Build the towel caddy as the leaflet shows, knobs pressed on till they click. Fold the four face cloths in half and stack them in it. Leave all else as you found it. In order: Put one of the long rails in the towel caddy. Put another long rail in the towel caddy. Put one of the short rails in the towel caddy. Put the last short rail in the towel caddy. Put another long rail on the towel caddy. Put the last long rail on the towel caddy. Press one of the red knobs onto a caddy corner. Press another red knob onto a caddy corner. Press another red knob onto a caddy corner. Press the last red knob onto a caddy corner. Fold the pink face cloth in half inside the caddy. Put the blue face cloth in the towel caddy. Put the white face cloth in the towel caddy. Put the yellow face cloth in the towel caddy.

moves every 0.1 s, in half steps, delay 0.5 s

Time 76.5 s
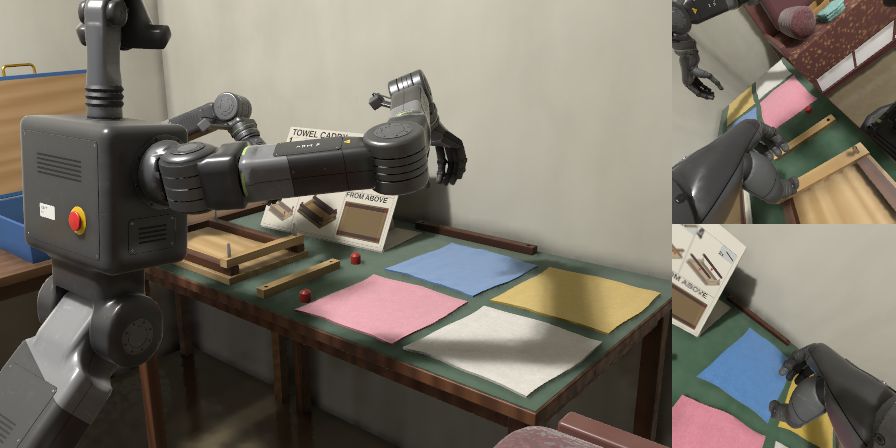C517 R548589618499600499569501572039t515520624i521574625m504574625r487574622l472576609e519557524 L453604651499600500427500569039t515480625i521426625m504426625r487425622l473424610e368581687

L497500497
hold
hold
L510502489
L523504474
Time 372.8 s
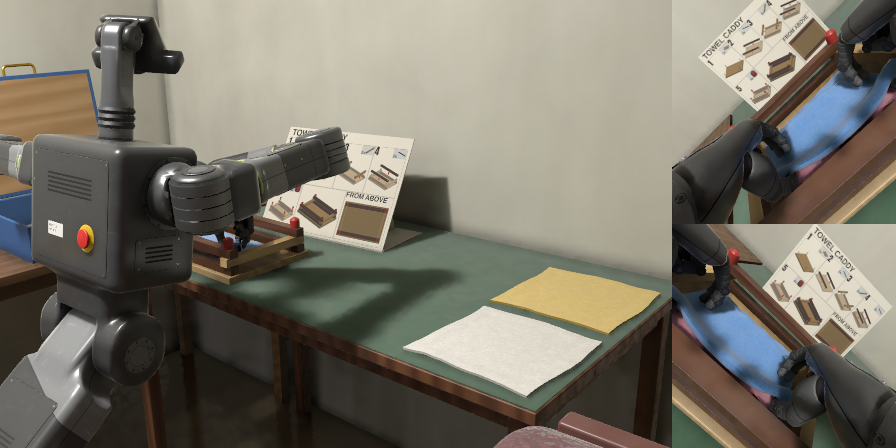C517 R434633655506599508556490582033t514523624i523571625m506571625r490540566l479539559e490569603 L401632688508599506419510442033t515477625i524429625m506429625r490460566l478461560e299576670

R503472499t500496500i500504500m500504500 L502474501497500501500t500504500i500496500m500496500
R504472501497500501500i500503500m500502500 L504472501499500504500t501502500i500498500m500499500
R508470502497500501500t500496500i500504500m500504500 L506470502499500504500t501505500i500496500m500496500
R509468505497500503500i500502500m500502500 L507466504497500503500t500502500i500499500m500499500
R510464507497500503500t500496500i500504500m500504500 L510464509497500503500t500505500i500495500m500495500
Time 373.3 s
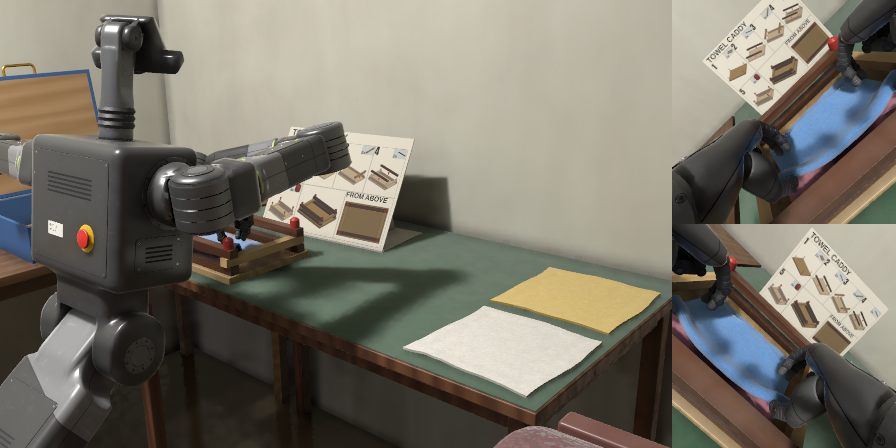C517 R434627655505600508556491582039t515520624i523574625m506574625r490540566l479539559e490566602 L401627688507600506419509442037t515479625i524427625m506427625r490460566l478461560e299575669

R513460513497500503500t500498500i500502500m500502500 L515460511496500505500t500502500i500498500m500498500
R518456516494500504500t500496500i500504500m500504500 L520456517496500505500t500505500i500495500m500495500
R520456517494500504500t500498500i500502500m500502500 L522454517498500506500t500502500i500499500m500499500e531492527
R517464514495500503500t500496500i500504500m500504500 L517462514498500506500t500504500i500496500m500496500
R512474508497500501500 L510474507
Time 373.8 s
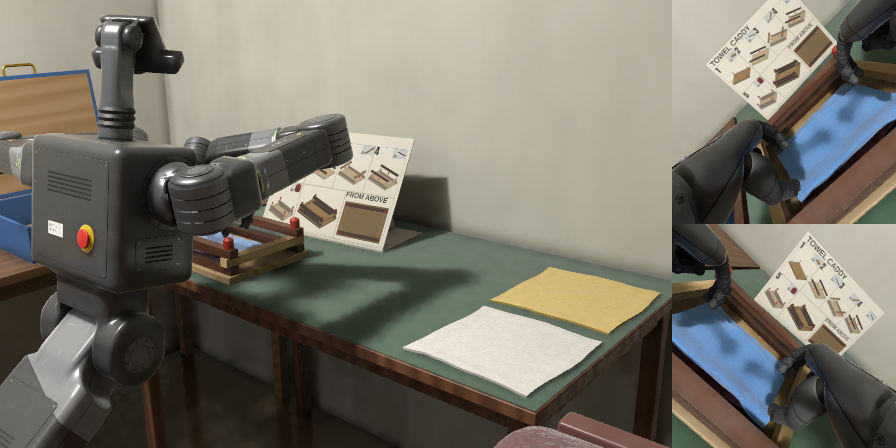C517 R436620655504600505556494582048t515515624i523578625m506579625r490540566l479539559e492562600 L402620689505600503419506442047t515484625i524422625m507422626r490460566l478461560e300575671

R505484504m500502500 L504486501
L503492499500500500500
hold
L501498498
hold
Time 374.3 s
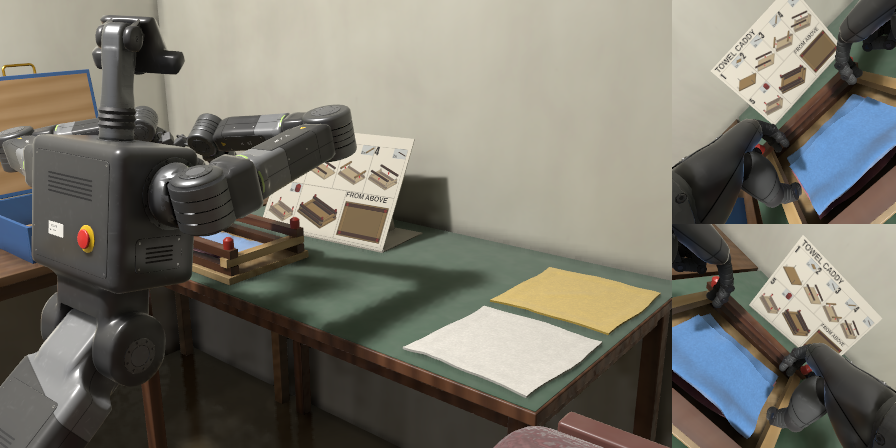C517 R440611660500600500557500582057t515511624i523583625m506583625r490540566l479539559e494557598 L406610693501600501418501442055t515489625i524418625m507418626r490460566l478461560e308574677

R509498492 L507498492
R523498482 L522496484
R541496471 L542494474
R556496463 L558494464
R566494458 L567494456
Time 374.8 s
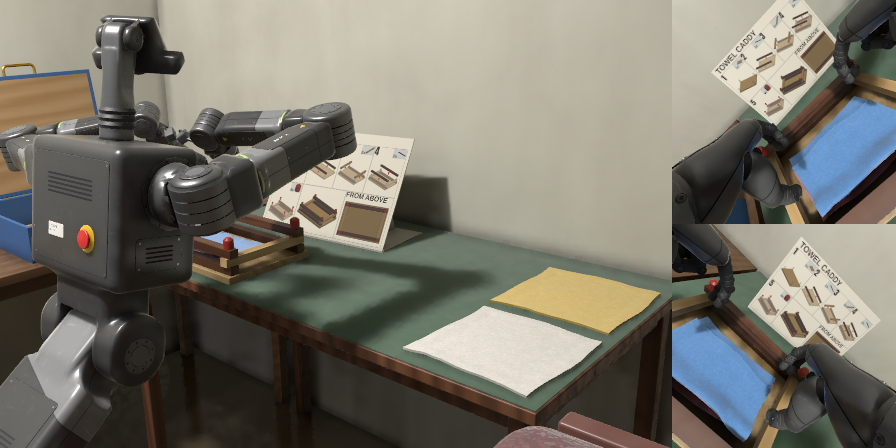C517 R440609660500600500557500582061t515509624i523585625m506585625r490540566l479539559e494557597 L406609694500600500418500442060t515490625i524416625m507416625r490460566l478461560e309574678

R567494456 L567494456
R565494456 L567494456
R567494456 L567494456
R569494457 L567494456
R567494456 L566494458
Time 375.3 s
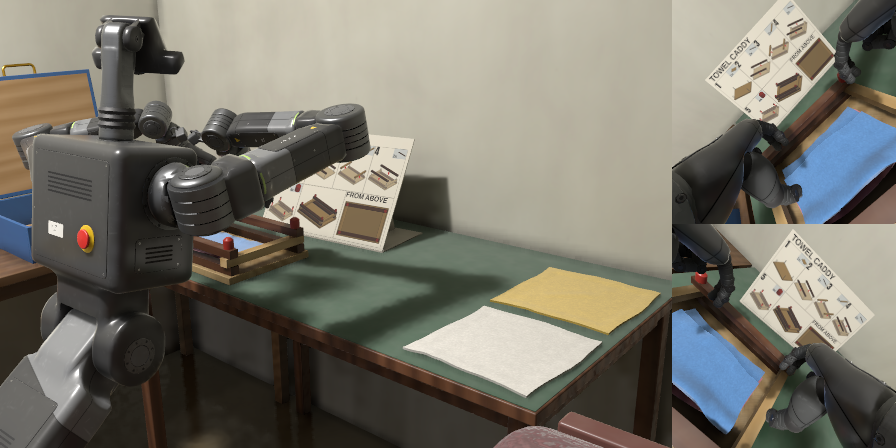C517 R449609655500600500557500582061t515509624i523585625m506585625r490540566l479539559e500557591 L416608688500600500418500442060t515490625i524416625m507416625r490460566l478461560e317574683

R567494456 L567494456e586492513
R567494456 L567494456e588490507
R565496456500502500500 L565494456e587492503
R563498453 L565498454e587496499
R562500451 L562502451e586500494
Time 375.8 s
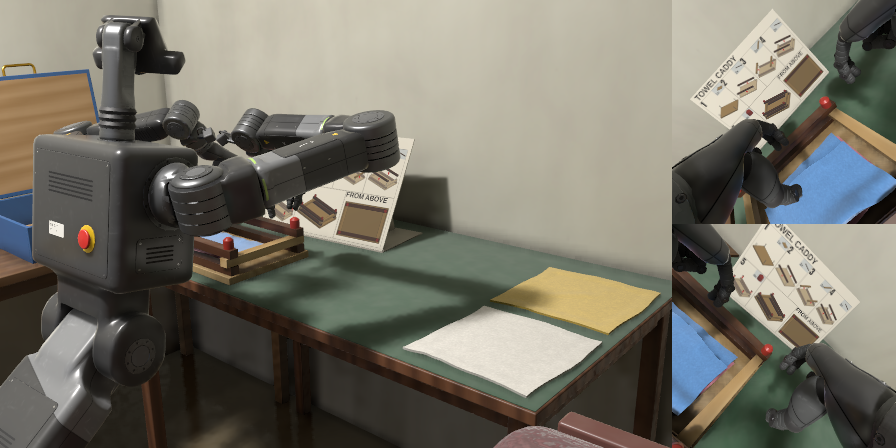C517 R467608644500600500557500582061t515509624i523585625m506585625r490540566l479539559e512558573 L433607678500600500419500442060t515490625i524416625m507415625r490460566l478461560e338574691

R559504448 L559504448e581498490
R555510446 L555510446500502500500
R554510444 L553510446
R552512443 L552512443
R550512443500502500500 L552512443
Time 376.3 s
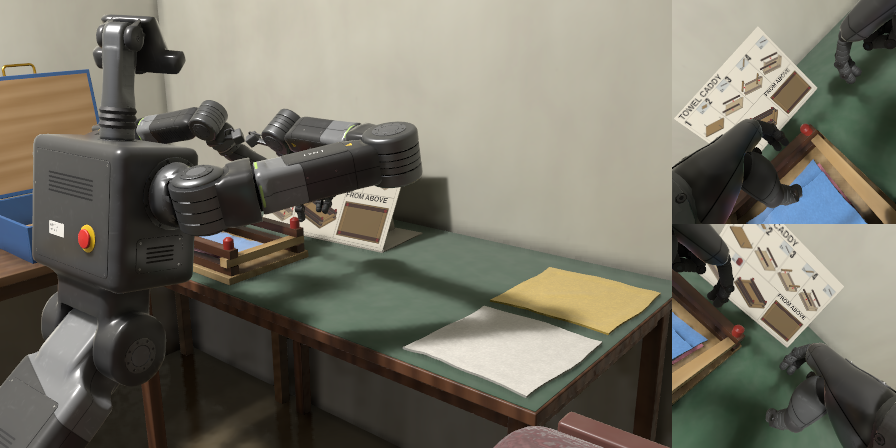C517 R484607633500600500557500582061t515509624i523585625m506585625r490540566l479539559e520560553 L450607667500600500419500442060t515491625i524416625m507415625r490460566l478461560e361573692

R550514443 L550514443
R550514443 L550514443e569502470
R550512443 L550514443501502498500e568500465
R550512443 L551512445e565502462
R549512444 L549512444e561504461
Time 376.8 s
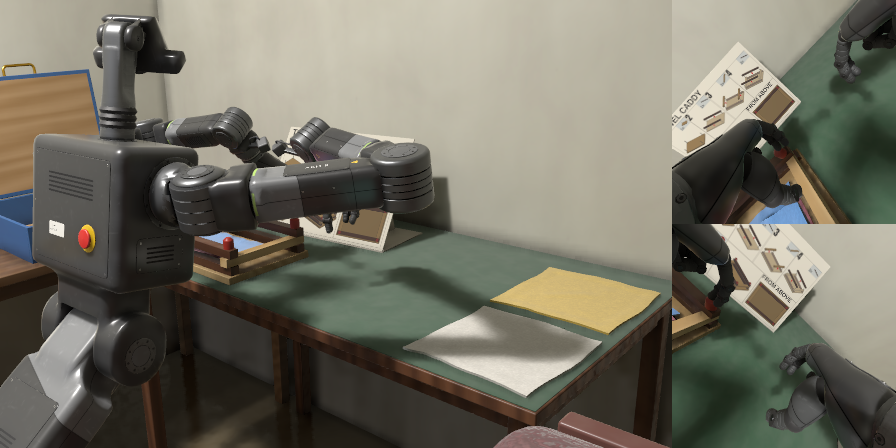C517 R498610619500600500557500582061t515509624i523585625m506585625r490540566l479539559e521565530 L465610653499600500418499443060t515491625i524416625m507415625r490460566l478461560e381573689

R549512444500502500500 L549512444
R548512442 L549514444
R550512443 L549514444
R549516444 L549516444e555496448
R547522446 L549520446500502500500e551492447
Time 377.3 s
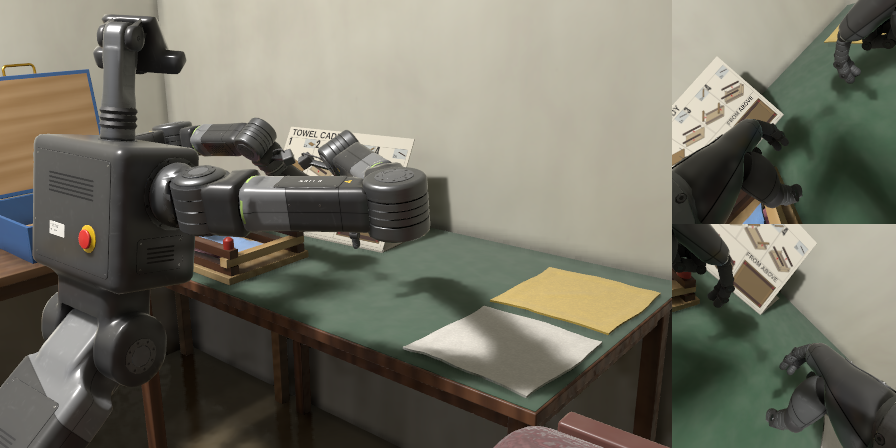C517 R512614604500600500558500582061t515509624i523585625m506585625r490540566l479539559e517570509 L479614638500600500418500443060t515491625i524416625m507415625r490460566l478461560e399574680

R544530449 L544530449e544504449
R538542453 L538544453e539522452
R529544463 L529544463e529526461
R519536475 L518536476e519520473
R509520486 L509520486
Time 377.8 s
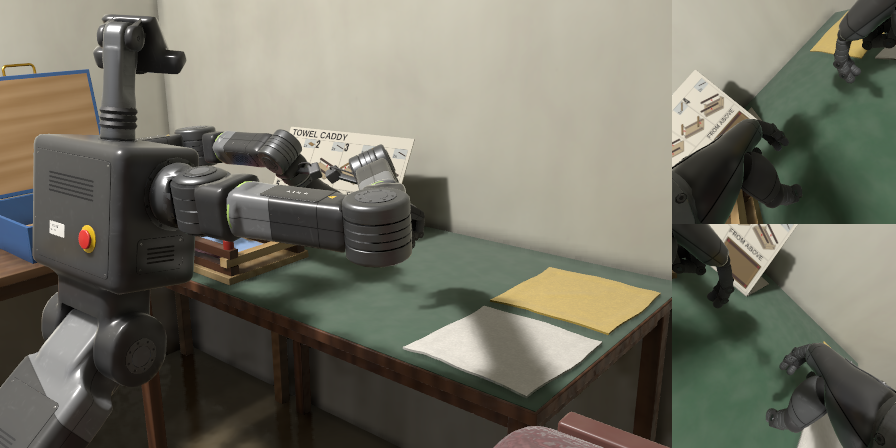C517 R525619589500600500558500581061t515509624i523585625m506585625r490540566l479539559e508573492 L492618624499600500417500444060t515491625i524416625m507415625r490460566l478461560e415575668

hold
hold
hold
hold
hold
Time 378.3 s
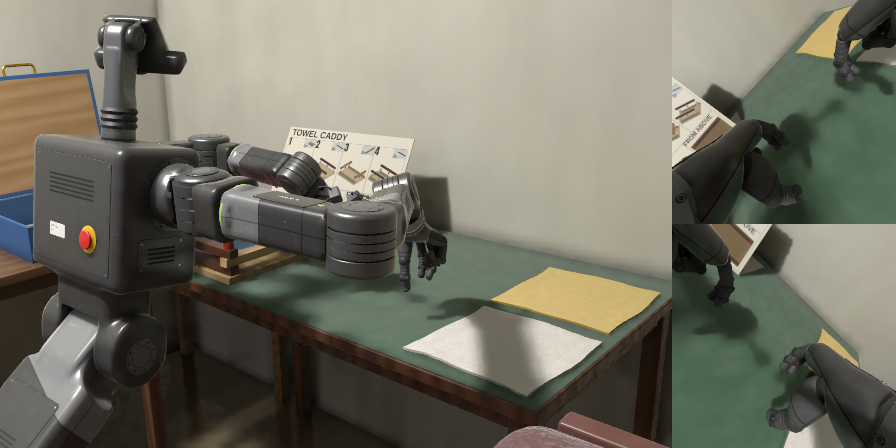C517 R534629580499600500558500581061t515509624i523585625m506585625r490540566l479539559e502575484 L501628614499600500417499444060t515491625i524416625m507415625r490460566l478461560e423578657

R495496503 L497498501
hold
L496498501
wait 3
B500498500
B499492500
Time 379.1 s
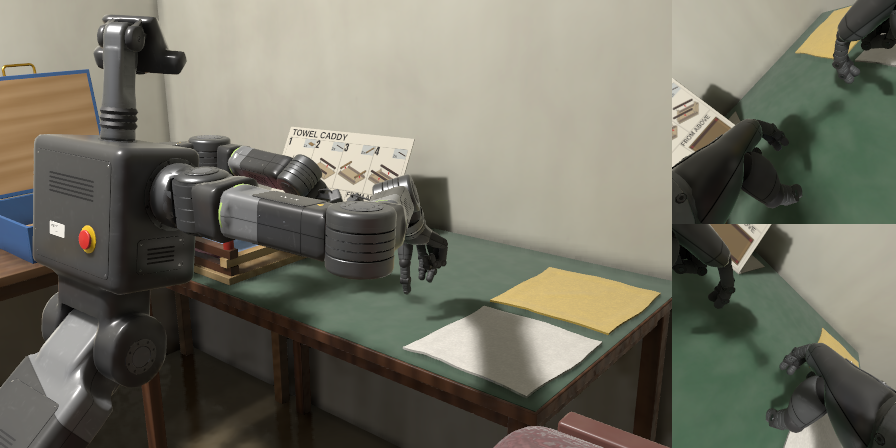C517 R534629580500600500559500581061t515509624i523585625m506585625r490540566l479539559e502575483 L501629614499600500417500444060t515491625i524416625m507415625r490460566l478461560e424579657

B498482500
L501498496 B498473500
B497465500
B496458500
B496451500
B496447500
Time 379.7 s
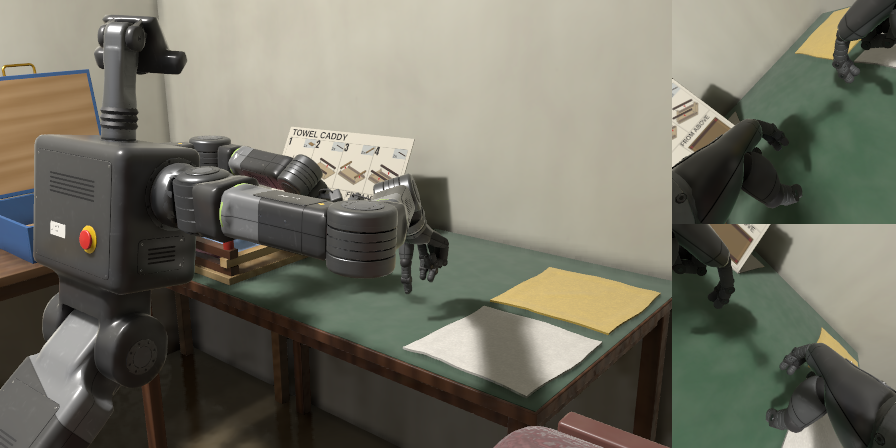C517 R535629579500600500558500581061t515509624i523585625m506585625r490540566l479539559e503575483 L502629613500600500417500444060t515491625i524416625m507415625r490460566l478461560e424579656

B495445500
B495444500
B495443500
B495444500
B495448500
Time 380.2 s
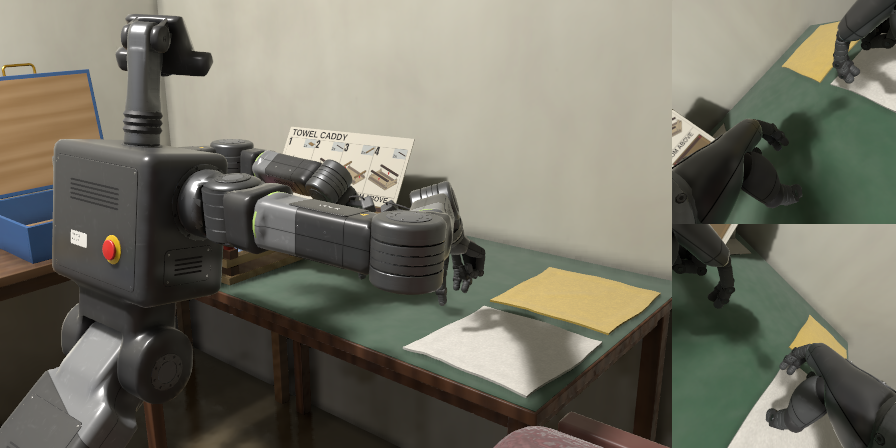C517 R551629562500600500559500581061t515509624i523585625m506585625r490540566l479539559e517575468 L518629596500600500417500444060t515491625i524416625m507415625r490460566l478461560e439579641

B496453500
B497460500
B497467500
B498475500
B499484500
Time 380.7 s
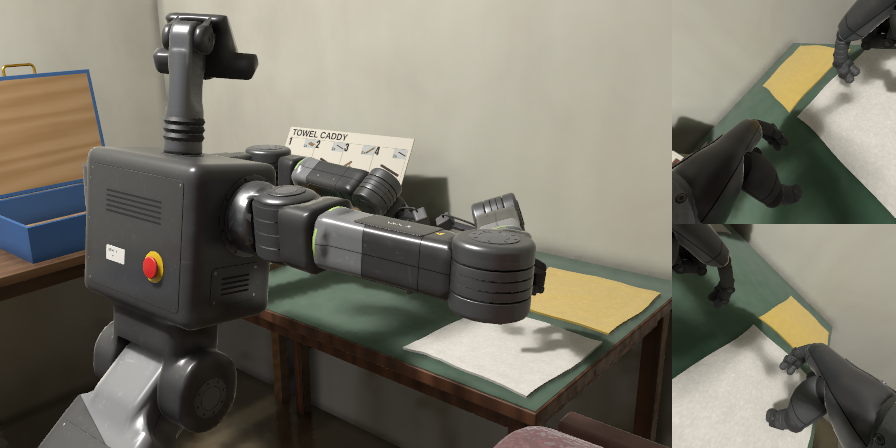C517 R572629540500600500559500581061t515509624i523585625m506585625r490540566l479539559e538575446 L539629574499600500417500444060t515491625i524416625m507415626r490460566l478461560e460579619

hold
hold
hold
hold
R501500496500502500500
